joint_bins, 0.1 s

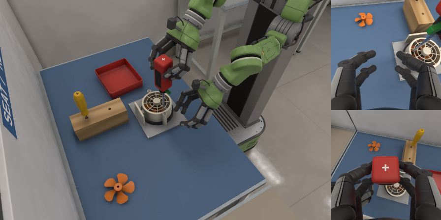R joints -47 9 51 59 6 -96 147, 576 196 268, 68 18 -71, 26 -96 1, 35, tips 18 -26 146, 18 25 146, -18 25 146, -18 -26 146. L joints 21 -25 45 89 47 -86 84, 545 283 129, 66 -12 -74, -18 -98 0, 42, tips 18 29 147, 18 -29 147, -18 -29 147, -18 29 147. Torso joints 767. Base. Camera 819 655 747, -30 -54 -79, -88 48 1

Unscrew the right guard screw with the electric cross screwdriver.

134 118 133 139 134 123 123 41 128 128 128 128 128 128 128 128 128 128 128 128 128 128 130 129 129 126 130 86 128 128 128 128 128 128 128 128 128 128 128 128 125 128 128 128
